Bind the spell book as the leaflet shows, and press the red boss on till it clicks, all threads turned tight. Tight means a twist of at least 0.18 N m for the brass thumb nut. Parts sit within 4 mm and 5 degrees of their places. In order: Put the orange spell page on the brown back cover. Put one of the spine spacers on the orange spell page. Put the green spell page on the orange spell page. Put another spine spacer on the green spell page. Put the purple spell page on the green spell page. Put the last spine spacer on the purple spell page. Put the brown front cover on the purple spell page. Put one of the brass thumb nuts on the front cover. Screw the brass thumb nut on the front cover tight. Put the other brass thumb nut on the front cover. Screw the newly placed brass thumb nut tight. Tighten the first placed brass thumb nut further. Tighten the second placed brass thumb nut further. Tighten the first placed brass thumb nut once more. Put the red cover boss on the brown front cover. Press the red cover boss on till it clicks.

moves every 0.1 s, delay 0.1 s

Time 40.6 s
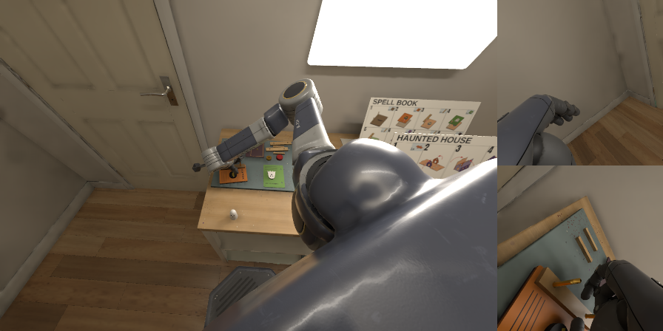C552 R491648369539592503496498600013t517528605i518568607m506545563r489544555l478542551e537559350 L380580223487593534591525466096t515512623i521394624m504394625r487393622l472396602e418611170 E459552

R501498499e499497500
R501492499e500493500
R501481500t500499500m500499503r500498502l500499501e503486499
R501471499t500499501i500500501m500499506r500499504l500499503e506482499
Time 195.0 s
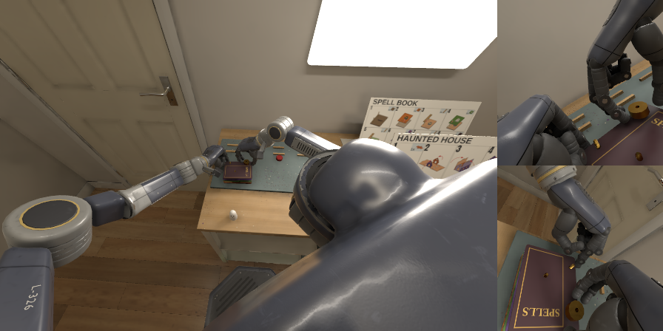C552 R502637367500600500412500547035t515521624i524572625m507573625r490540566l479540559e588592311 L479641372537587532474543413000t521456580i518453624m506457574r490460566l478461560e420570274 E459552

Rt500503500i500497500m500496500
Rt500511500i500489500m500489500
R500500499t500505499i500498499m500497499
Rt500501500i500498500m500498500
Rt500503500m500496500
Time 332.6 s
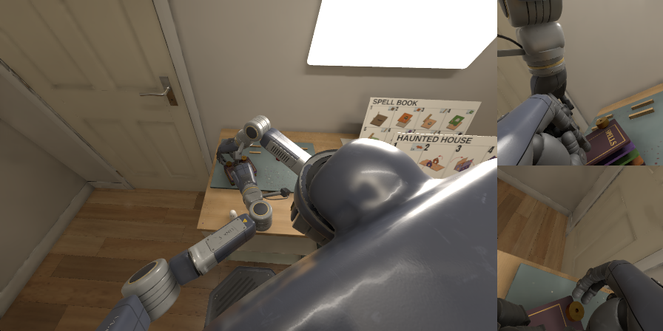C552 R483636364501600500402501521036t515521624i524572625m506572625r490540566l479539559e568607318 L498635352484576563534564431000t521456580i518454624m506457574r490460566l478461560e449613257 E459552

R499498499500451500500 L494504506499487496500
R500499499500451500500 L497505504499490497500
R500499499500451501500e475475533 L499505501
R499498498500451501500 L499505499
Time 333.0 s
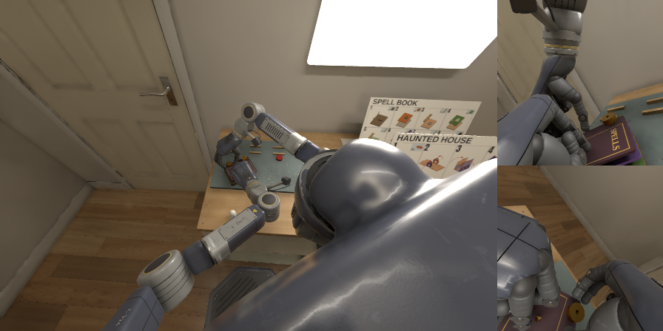C552 R483636364500600500414500450036t515521624i524572625m506572625r490540566l479539559e560596332 L496637354479578559547561436000t521456580i518454624m506457574r490460566l478461560e456610260 E459552

R499498498500451500500 L499504498
R500499499500457500500 L500503498
R500501500500476500500 L500503499
R501501500501493500500 L500503499
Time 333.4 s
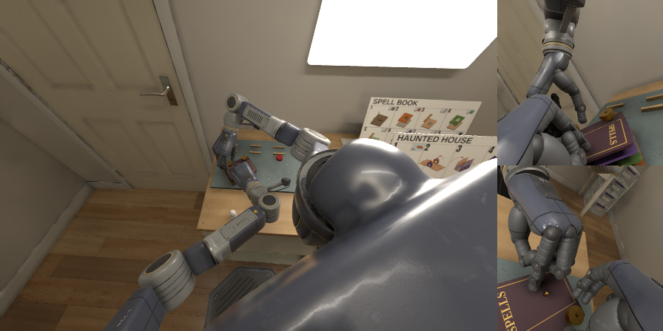C552 R483636364500600499455499410036t515521624i524572625m506572625r490540566l478539559e548589341 L497639354479578559547561436000t521456580i518454624m506457574r490460566l478461560e456610260 E459552

R502501500501499500500
R501500500
Re500496502
hold
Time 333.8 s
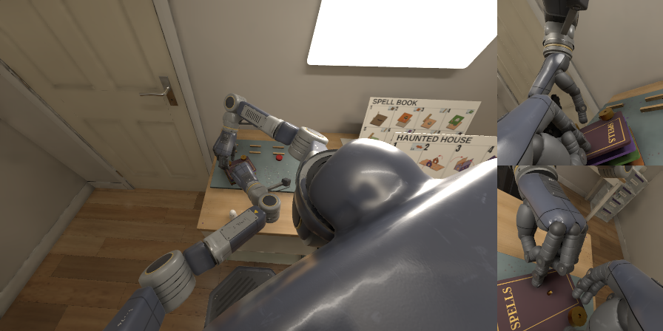C552 R483636365500600500456500410036t515521624i524572625m506572625r490540566l478539559e548588341 L497639354479578559546561436000t521456580i518454624m506457574r490460566l478461560e456610260 E459552

hold
hold
hold
hold
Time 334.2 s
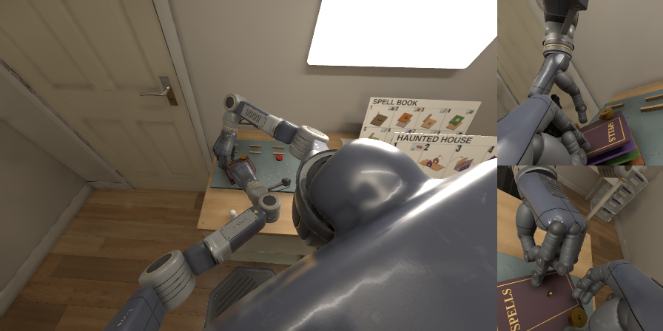C552 R483636365500600500456500410036t515521624i524572625m506572625r490540566l478539559e548588341 L497639354479578559547561436000t521456580i518454624m506457574r490460566l478461560e456610260 E459552

hold
hold
hold
hold
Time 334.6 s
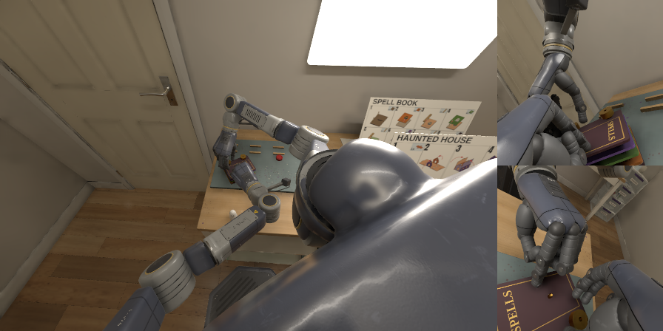C552 R483636365500600500456500410036t515521624i524572625m506572625r490540566l478539559e548588341 L497639354479578559547561436000t521456580i518454624m506457574r490460566l478461560e456610260 E459552

hold
hold
hold
hold
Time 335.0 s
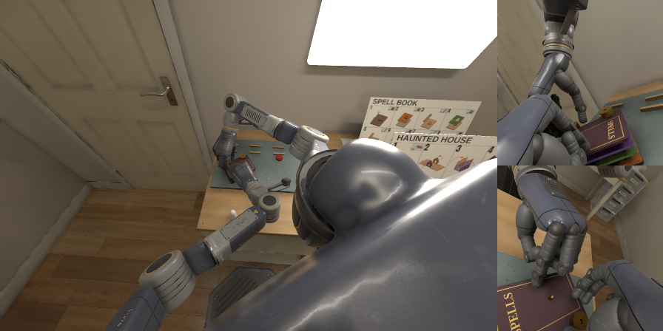C552 R483636365500600500456500410036t515521624i524572625m506572625r490540566l478539559e548588341 L497639354479578559547561436000t521456580i518454624m506457574r490460566l478461560e456610260 E459552

hold
hold
L499496498
R499499500 L498491497
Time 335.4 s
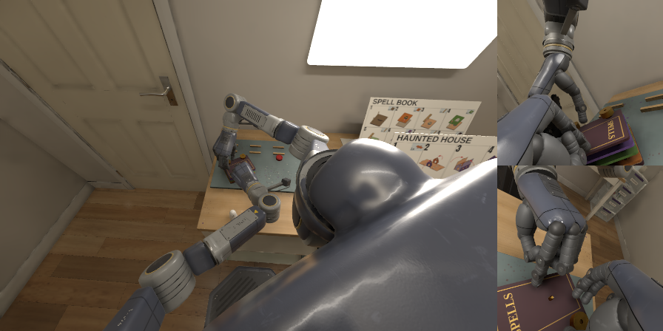C552 R483636365500600500456500410036t515521624i524572625m506572625r490540566l479539559e548588341 L497638354479578559547561436000t521456580i518454624m506457574r490460566l478461560e456610260 E459552

R498499502 L491489494500502500500
R497499502 L483492490501506501500e473509489
R496499503 L475496486502509501500
R496499504 L470499484502511500500
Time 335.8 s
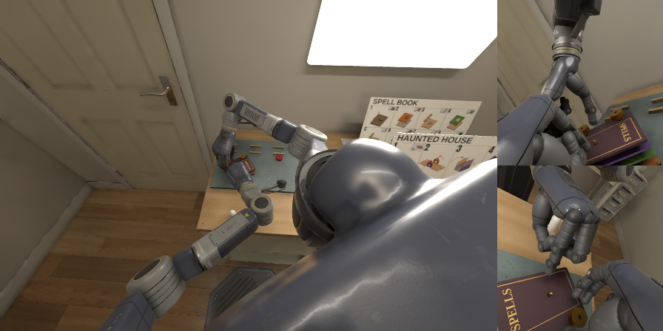C552 R482636366500600500456500410036t515521624i524572625m506572625r490540566l479539559e546587342 L490635350483577561541562433000t521456580i518454624m506457574r490460566l478461560e445615254 E459552

R497499503 L472502485501511500500
R499499502 L477503488501510501500
R500499501 L485507493502508501500
L493510497501505500500
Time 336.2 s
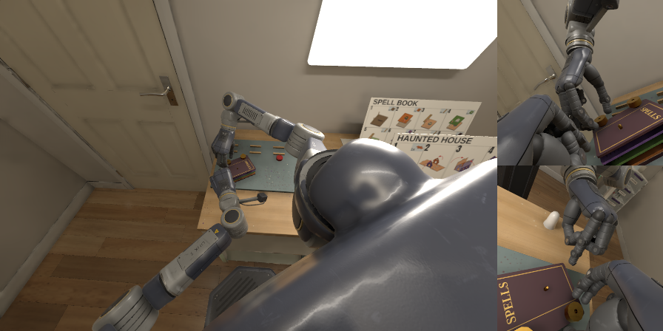C552 R481636368500600500456500410036t515521624i524572625m506572625r490540566l479539559e545586343 L480637346492576565530564429000t521456580i518454624m506457574r490460566l478461560e434621241 E459552

L498510499500503500500
L501508500
L502505501
L503501501
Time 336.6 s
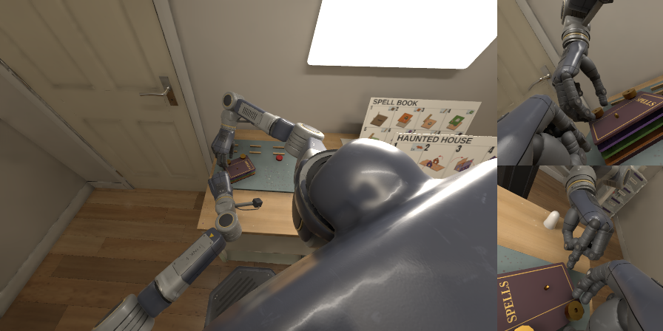C552 R481636368500600500456500410036t515521624i524572625m506572625r490540566l479539559e545586342 L480641347494576565528563428000t521456580i518454624m506457574r490460566l478461560e433622240 E459552

hold
hold
hold
R501501498t500508500i500493500m500492500 L499499499
R501503497t500502500i500499500m500499500 L499499500
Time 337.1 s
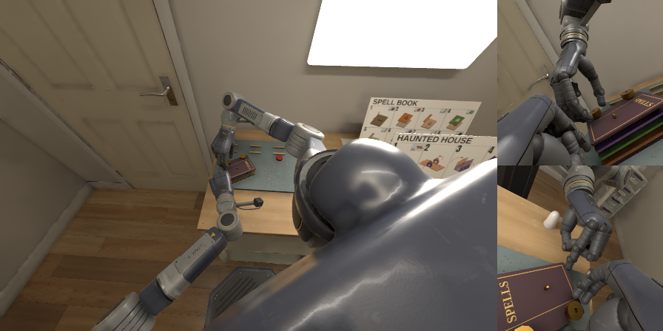C552 R481636368500600500456500410033t515522624i524571625m506571625r490540566l479539559e545586342 L481641347494576565528563428000t521456580i518454624m506457574r490460566l478461560e434622240 E459552

R501503497t500509499i500497500m500496499r500500499l500500499 L499499501
Rt500504500i500496500m500495500r499500500l501500500 L500499501
Rt500503500i500496500m500496500
Rt500502501i500496501m500496501r500500501l500500501
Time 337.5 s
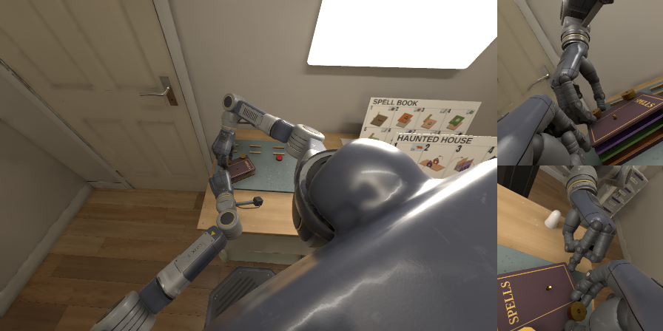C552 R481637368500600500456500410021t515529624i524566625m506566625r490540566l479539559e545587342 L480641348494576565528563428000t521456580i518454624m506457574r490460566l478461560e434621241 E459552

R500499499t500503500i500496500m500502500
R500499499500503500500t500502499i500499499m500498499
R500500499500519500500t500507498i499497499m500495498r500500497l500501498
R501500498500536500500t501508497l501500497
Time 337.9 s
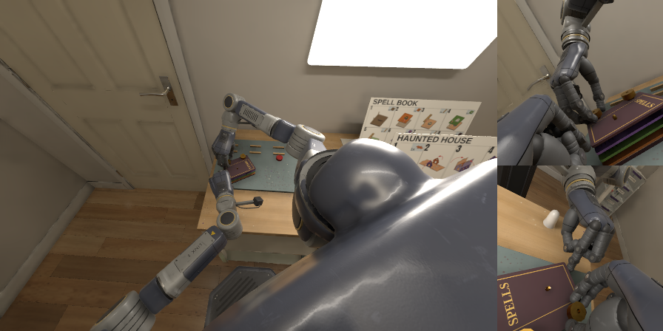C552 R482638368500600500446500416019t515531624i524564625m506565625r490540566l478539560e548589341 L481641348494576565528563428000t521456580i518454624m506457574r490460566l478461560e434621241 E459552

R501499498500543500500t501509497i499496499m500494498l501501497e536519479 L500499499
R501499498500544500500t501510497i499495498m500495498r500500497l501501497
R500499498501545500500t501506499i500497499m500496499r500500497
R499498498500542500500t501507498i500497499m500494498l500500498
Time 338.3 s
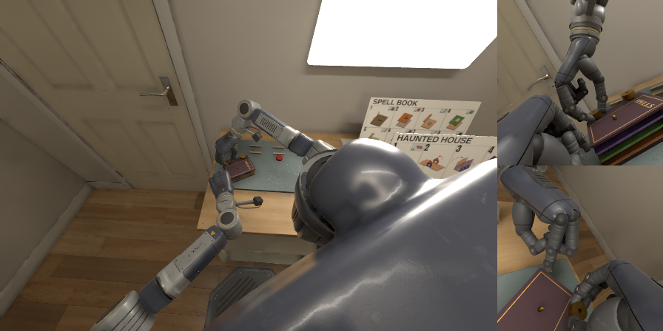C552 R482638367501600500405501467012t515535623i523561624m507563624r490540562l479540556e562598330 L480641348494576565528563428000t521456580i518454624m506457574r490460566l478461560e433621241 E459552

R500498498500526501500t502510497i500497499m499493497r500500497l500500498
R500499498m499492497l500500498
Rt503512496i499496499r500501497l500500498
Rt503513496m500491497r500501497l500501498
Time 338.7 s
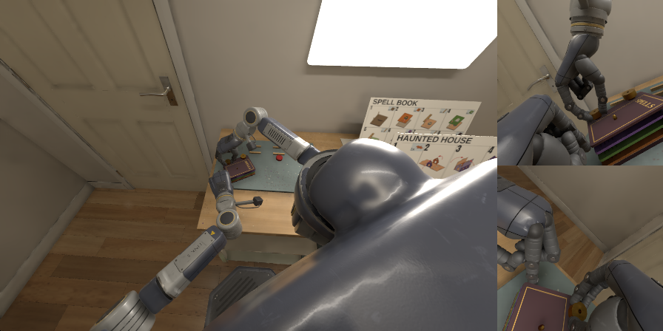C552 R482637367500600500401500490013t514534623i523561624m506563625r490541559l479540553e565602325 L480641348494576565528563428000t521456580i518454624m506457574r490460566l478461560e433621241 E459552

Rt503515495i499495499m500490496
Rt501516494i499493498r499501498l500501498
Rt501516494m500489495
Rt499495502i500504502m500498500r500499509l501498508
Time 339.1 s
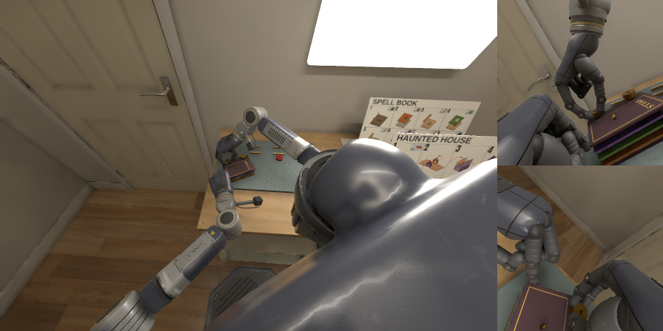C552 R482637367500600500401500489007t516539621i523557623m506564625r490542556l478541551e565602325 L480641348494576565528563428000t521456580i518454624m506457575r490460566l478461560e433621241 E459552

Rt500502500i500502501m500493498r500499508l501498507 L501500499
Rt500507499i499497499m500487495r500500504l501499504
Rt501511497l501501499
Rt500502500i499501500m500494497r500500499l501500499
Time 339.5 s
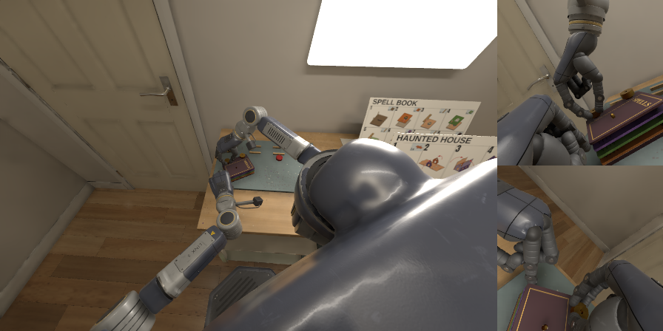C552 R482637367500600501401500489005t517541621i523557624m506566627r490541562l478540557e565601326 L480641348494576565528563428000t521456580i518454624m506457575r490460566l478461560e434621241 E459552

Rt498487503i500510501m501501498r500499503l501499502
R499503499499500501500t497481503i501515502m501505498r500499504l500499503
Rt498481502m501508500
hold
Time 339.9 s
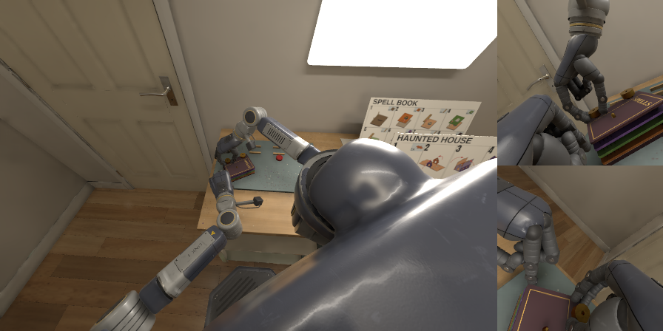C552 R482637367500600500401500490029t515525624i524570625m507570625r490540566l479539559e565602325 L480641348494576565528563428000t521456580i518454624m506457574r490460566l478461560e434621241 E459552

Rt500497500m500502500
hold
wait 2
R500498499
R500495500 L500499499
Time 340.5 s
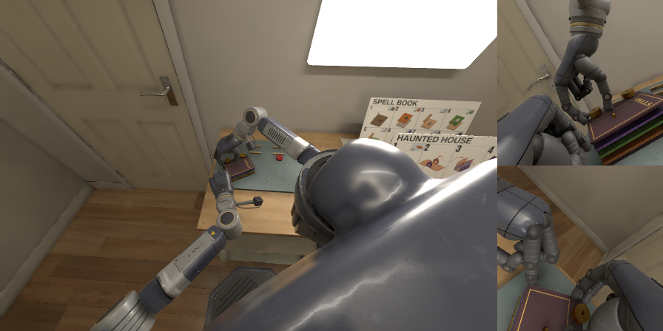C552 R482637367500600500401500490034t515522624i524571625m507572625r490540566l478539559e565602325 L480641348494576565528563428000t521456580i518454624m506457574r490460566l478461560e434621241 E459552

R500494501500493500500
R500497501500476500500e488484519
R500499501500461500500
R499499500500456500500
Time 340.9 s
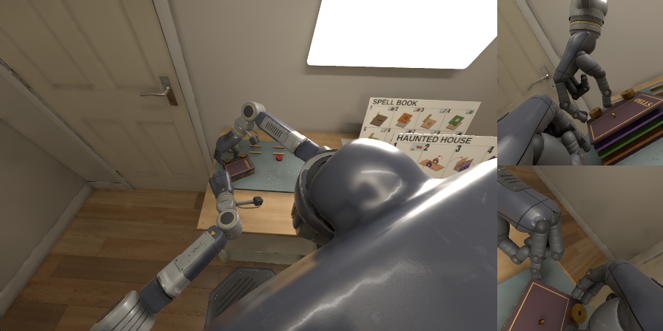C552 R482636368500600500409500458034t515522624i524571625m507572625r490540566l478539559e560596332 L480641348494576565528563428000t521456580i518454624m506457574r490460566l478461560e433621241 E459552

R499499499500456500500
R499499499501456500500e464476524
R499498499501462500500
R500498499500480500500
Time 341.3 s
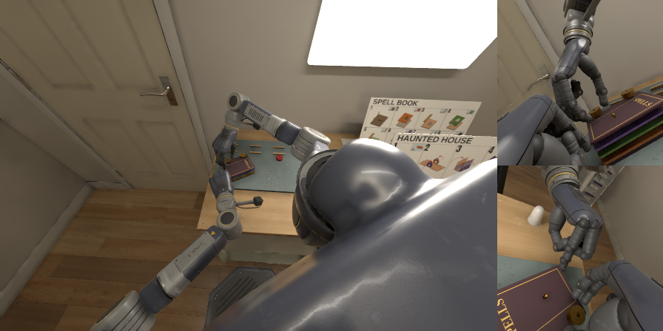C552 R481636368500600500452500412034t515522624i524571625m507572625r490540566l478539559e546586342 L480641348494576565528563428000t521456580i518454624m506457574r490460566l478461560e434621241 E459552

hold
R501499499500500500500
hold
R499501499t500506500i500495500m500494500 L499499499
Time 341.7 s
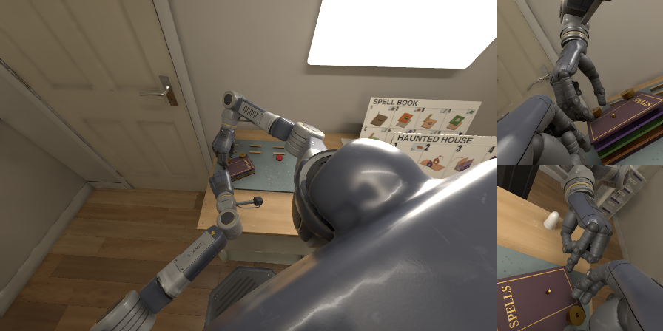C552 R481636368500600500456500410034t515522624i524571625m507572625r490540566l478539559e544586343 L480641348494576565528563428000t521456580i518454624m506457574r490460566l478461560e434621241 E459552

R497504501t500510500m500490500 L498499501e498496504
R497505502i500495500 L498499503e498496506
R499503501t500503500i500495500 L498499504e499497505
Rt500497500i500495500m500501500 L499500502
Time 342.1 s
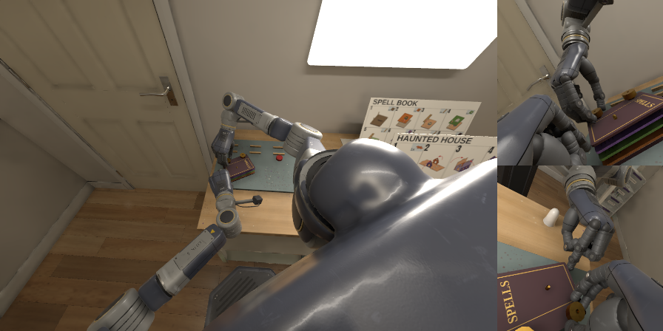C552 R481637369500600499456500410020t515529624i524566625m507563625r490540566l478539559e543586343 L480641350494576565528563428000t521456580i518454624m506457574r490460566l478461560e433620242 E459552

Rt500505499i499497499m499497499r500500499 L500499500
Rt501515496i499494498m499492497r500500497l501501498
R500500499t500504500i500498500m500497500r500501500l501500500 L500499499
R500500499500508500500t500504499i500497499m500498499
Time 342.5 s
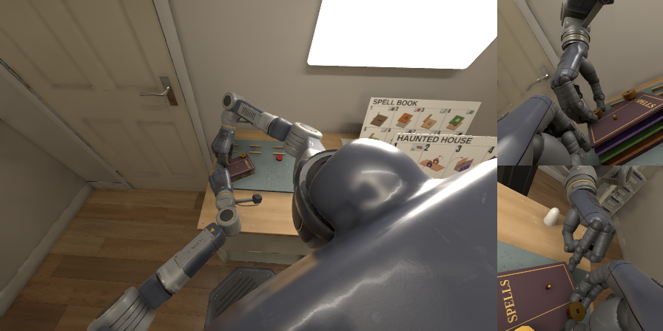C552 R481638370500600500456500410015t516532624i524562625m506562625r490540564l479539558e543586343 L480641350494576565528563428000t521456580i518454624m506457574r490460566l478461560e433620243 E459552

R500500498501529500500t501512496i499493498m500494498r500501499l500500499
R501500498501546500500t501519493i498489497m500490496r500500497l500500497e541523479
R502500498500553500500t499497501i499502501m501500501r500499501l500500501
R501500497500554500500t500502500i499499500m501500500r500499501l500500501
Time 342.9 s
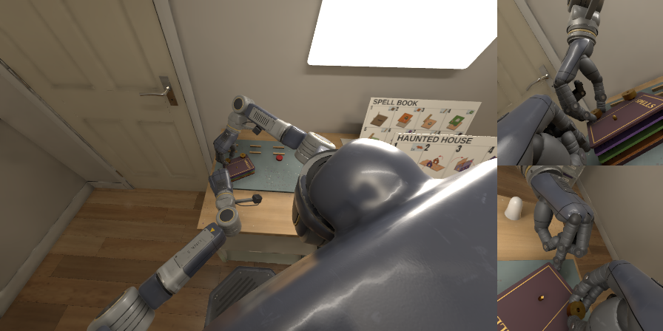C552 R481637370501600500413501450010t515535623i525560625m506560624r490540564l478539557e557594335 L480641350494576565528563428000t521456580i518454624m506457574r490460566l478461560e433620243 E459552

R499501497500554500500t501511497i498494498m500495498r500500499l500500499e531524467
R499501497500553500500t502501501i499498500m500499500r500500501l500500501
R499500497500552501500t503507498i499496499m500497499r500501500l501500500
R499500496501552501500t505510497i498493498m501496499r500501498l501501498
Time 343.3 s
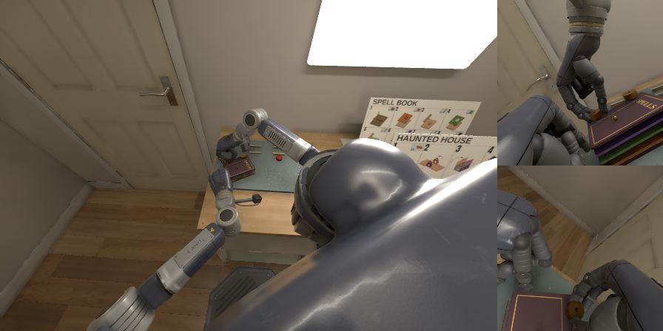C552 R481638369500600499404500527013t513532624i525561626m505561625r490540565l478539559e567604321 L480641350494576565528563428000t521456580i518454624m506457574r490460566l478461560e433620243 E459552

R499501497501551500500t502510497i498494498m501495498r500500497
R498501498500546500500t502507499m500496499r500500497
R498501499500528500500t502505499i498498499r500500497l500500498e488510495
R499501499t504504499i498499500m500497499l500500498
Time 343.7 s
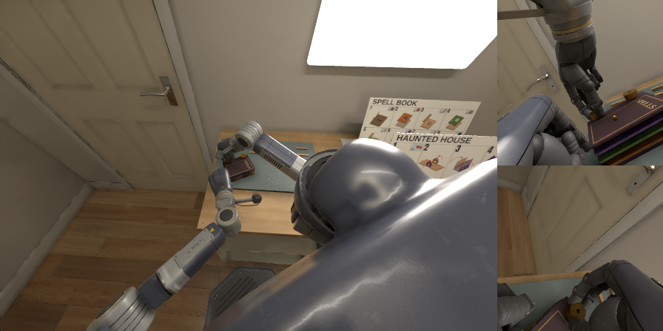C552 R481637369499600500437500578011t512534624i525558625m505561625r491540562l479540556e563612315 L480641350494576565528563428000t521456580i518454624m506457574r490460566l478461560e433620243 E459552

R500501498501502499500t504504499m501497499r499500497
Rt504502499r499501498
Rt503502500m501498500r499501500l501500500
Rr500501502l501500501
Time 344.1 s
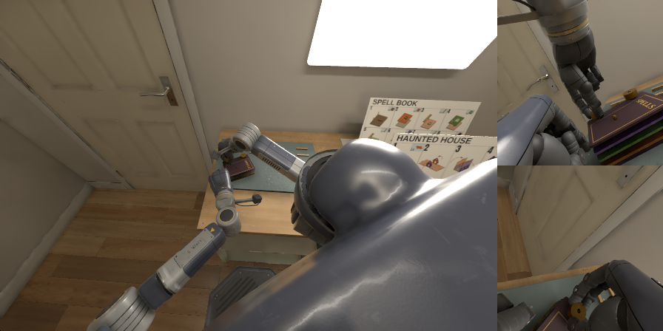C552 R481637369499600501439499579013t515533624i524560625m505562626r490541559l478540554e563612315 L480641350494576565528563428000t521456580i518454624m506457574r490460566l478461560e433620243 E459552

Rt501505499i499497499m501495498
Rt500504499r500501500l501500500
Rt500502499i500499500m500498499r500500499l500500499
Rt499500500i500501500m499500500
Rt499499500i500502500m499501500
Rt499497500i500503500m500502500 L500500499
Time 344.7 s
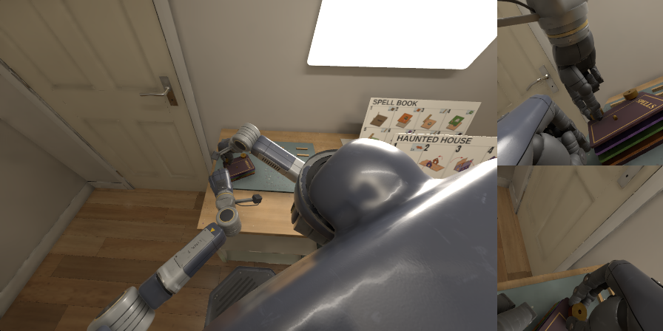C552 R481638369500600501439499579014t516532624i524560625m505564626r490542560l478540554e563612314 L480641350494576565528563428000t521456580i518454624m506457574r490460566l478461560e433620243 E459552

Rt499496500i500504500m500503500l500500501
Rt499493500i500508500m501506500r500500501
R500500499t500487500i500516500m501512499r500499503l500499503
Rt500489500r500499505l501499504
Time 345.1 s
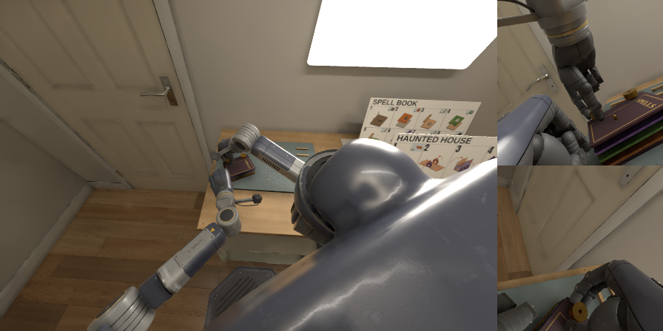C552 R481638369500600500439500579028t515526624i524568625m506571626r490541561l478540555e563612314 L480641350494576565528563428000t521456580i518454624m506457575r490460566l478461560e433620243 E459552

Ri500507500m500505499
Rr500500503l501500503
Rm500499500
R500498499r500500501
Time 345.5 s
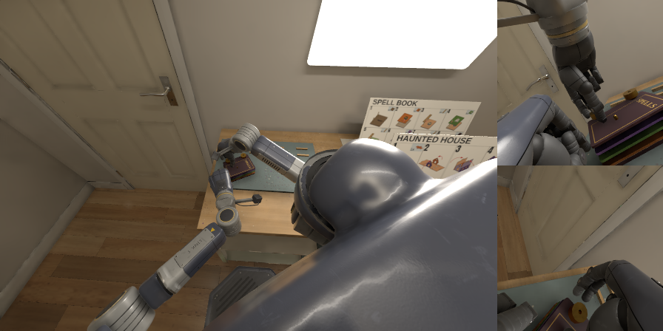C552 R481638369500600500439500579042t515518624i524576625m506576625r490540565l479539559e563612314 L480641350494576565528563428000t521456580i518454624m506457575r490460566l478461560e433620243 E459552

R500495499
R500490499
R500488499500492500500
R500493499499472500500
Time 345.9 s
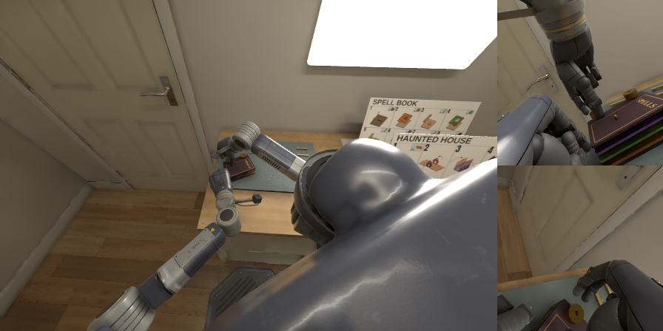C552 R481635369500600500435500576043t515518624i524576625m506576625r490540566l479539560e564611316 L480641350494576565528563428000t521456580i518454624m506457574r490460566l478461560e433620243 E459552

R501498499500457500500
R501499500500451500500
R501499501500450500500
R500498500500450501500
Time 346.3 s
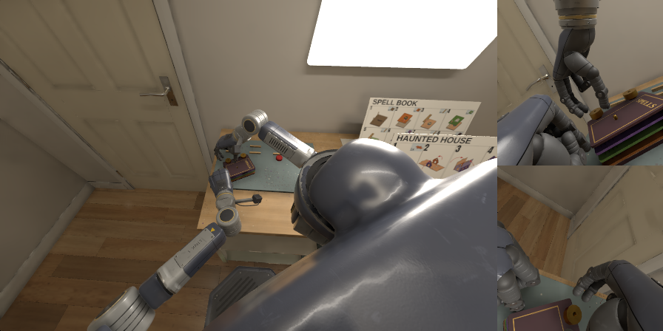C552 R481635369501600500401501517043t515518624i524576625m506576625r490540566l479539560e567601324 L480641350494576565528563428000t521456580i518454624m506457574r490460566l478461560e433620243 E459552

R499498500500450501500
R499499499500450501500
R499499499500450500500e467475530
R499499499500450500500
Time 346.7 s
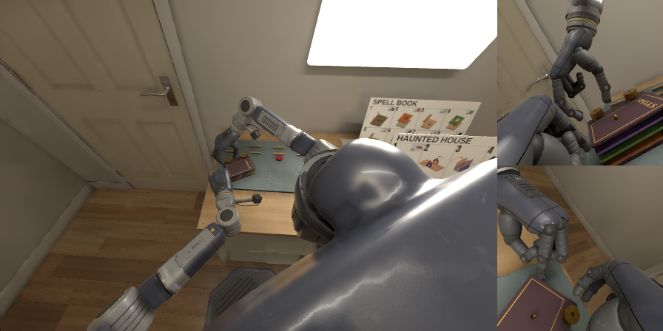C552 R481634369500600500417500444043t515518624i524576625m506576625r490540566l479539560e556592336 L480641350494576565528563428000t521456580i518454624m506457574r490460566l478461560e433620243 E459552

R499499500500458500500
R499499499500478501500
hold
hold
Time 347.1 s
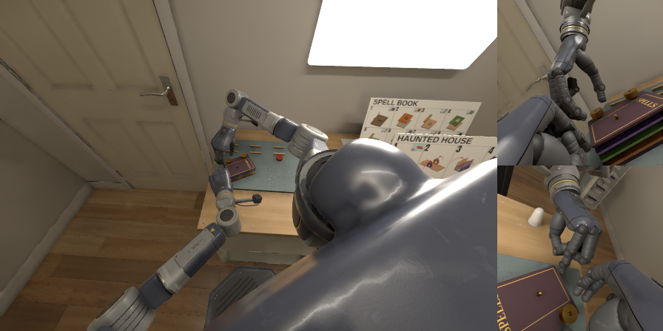C552 R481634369499600500444499417043t515518624i524576625m506576625r490540566l479539560e547587342 L480641350494576565528563428000t521456580i518454624m506457574r490460566l478461560e434620243 E459552

hold
R502506499t500506500i500494500m500494500
R503512500t500511500i500489500m500489500
R502509500t500511500i500489500m500488500
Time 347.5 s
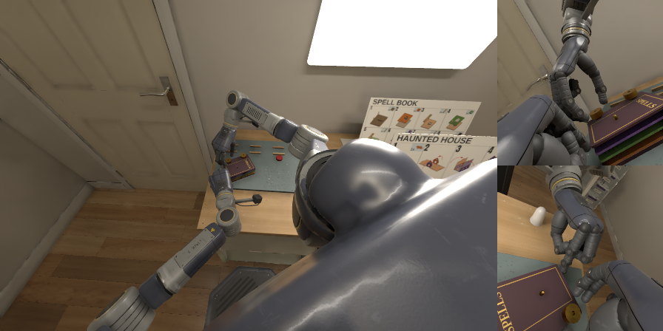C552 R482637370500600500444499417033t515523624i524570625m506571625r490540566l479539560e547588341 L480641350494576565528563428000t521456580i518454624m506457574r490460566l478461560e433620243 E459552

Rt500510500i500490500m500490500
R500499498t500502500i500496500m500498500
Rt500502500i499502500m500502500
Rt500503499i499498499m500497499
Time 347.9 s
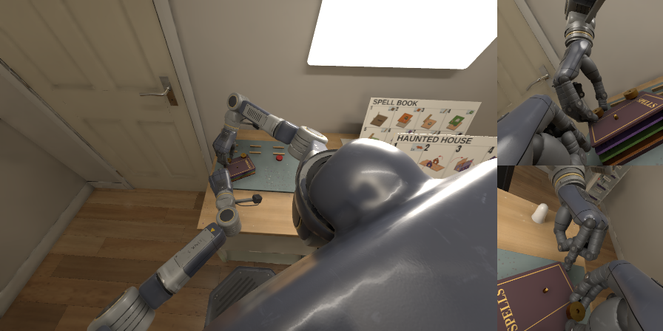C552 R482638370500600500444500417020t515529624i524565625m506565625r490540566l479539560e547588341 L480641350494576565528563428000t521456580i518454624m506457574r490460566l478461560e433620243 E459552

Rt501513496i498492498m500492497r500500498l500500498
Rt502521492i498487496m499487495r500500497
Rt503523492i498487496m499487495l501500497
Rr500500497
R500499499500503500500r500500497l501501497
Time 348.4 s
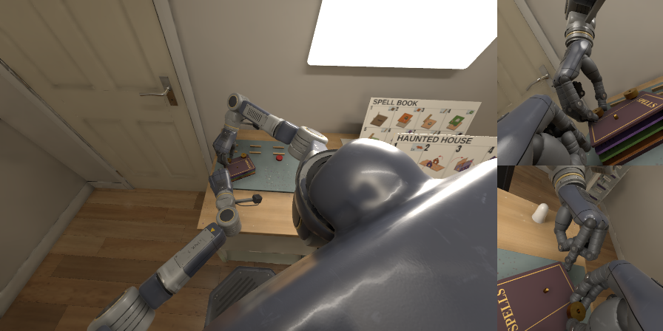C552 R482638370500600500444500417016t515531624i524562625m506562625r490540563l479539557e547588341 L480641350494576565528563428000t521456580i518454624m506457574r490460566l478461560e433620243 E459552

R501500498500521499500e519507492
R501500498501541499500r500500497l500500498
R501499498501550500500t503520492i498489496m500489495l500500498
R500499497500549501500t503519493r500501497l500500498e533523471
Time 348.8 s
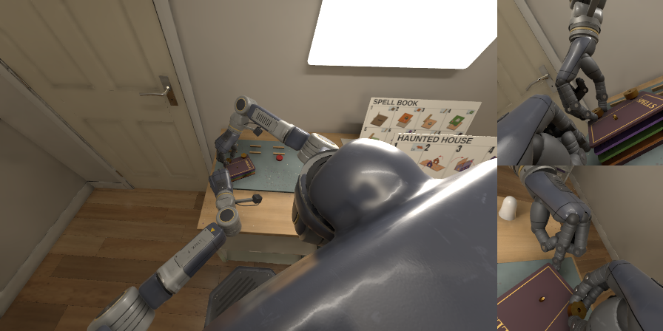C552 R482637370501600500411501455008t514536622i524559624m505560624r491540559l479540554e559595333 L480641350494576564528563428000t521456580i518454624m506457574r490460566l478461560e433620243 E459552

R499500497500531501500l500501498
R499500498500511501500m500488495l500501498
Rt506518493i498491497r499501498
Rt506516494i498493498m500490496l500501499
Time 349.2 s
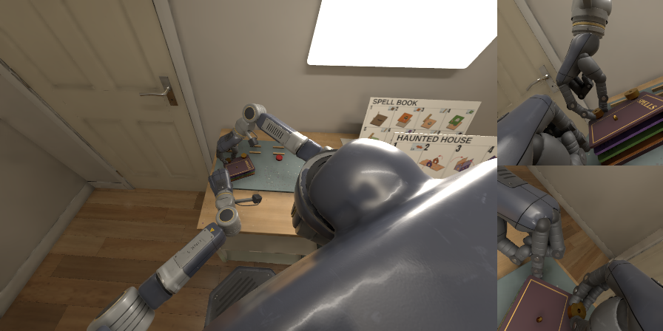C552 R482637370500600500402500481007t512536623i524557624m505560624r491541557l478541552e564598328 L480641350494576565528563428000t521456580i518454624m506457575r490460566l478461560e433620243 E459552

Rt506515495i498494499r499501499l500501499
Rt506513496i498495499m501492497r500502499 L501499498501500500500
Rt504509498i499496499m501494498r500501500
Rt501502499i500499499m500498499r500499500
